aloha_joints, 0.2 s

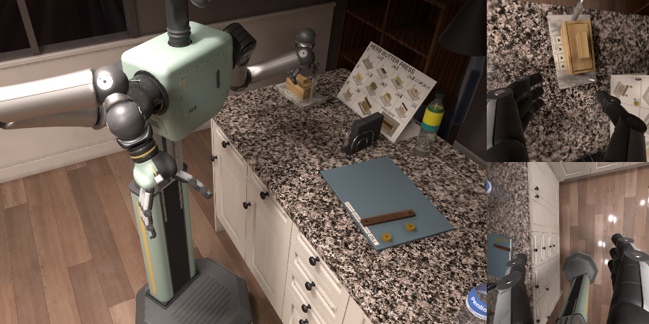R joints 40 114 -5 139 -75 26 -104, 379 -385 451, 43 8 -90, -38 -89 -26, 126, tips 0 -75 145, 23 74 147, 0 74 147, -23 74 147. L joints -30 29 66 103 61 -113 123, 49 766 181, -17 34 -93, 56 81 19, 84, tips 0 56 145, 23 -47 146, 0 -46 147, -23 -47 147. Torso joints 922. Base. Camera 922 -891 1187, -45 63 -63, 81 59 1
[-0.525, 0.500, 1.149, 1.792, 1.061, -1.978, 2.145, 0.67, 0.000, 0.056, 0.145, 0.023, -0.047, 0.146, 0.000, -0.046, 0.147, -0.023, -0.047, 0.147, 0.690, 1.992, -0.084, 2.422, -1.302, 0.454, -1.815, 1.00, 0.000, -0.075, 0.145, 0.023, 0.074, 0.147, 0.000, 0.074, 0.147, -0.023, 0.074, 0.147, 0.922, 0.000, 0.000, 0.000]

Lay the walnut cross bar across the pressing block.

[-0.505, 0.423, 1.090, 1.951, 1.072, -1.978, 2.119, 0.53, 0.000, 0.047, 0.145, 0.023, -0.035, 0.146, 0.000, -0.035, 0.147, -0.023, -0.036, 0.147, 0.693, 1.992, -0.085, 2.421, -1.302, 0.457, -1.817, 1.00, 0.000, -0.075, 0.145, 0.023, 0.074, 0.147, 0.000, 0.074, 0.147, -0.023, 0.074, 0.147, 0.922, 0.000, 0.000, 0.000]
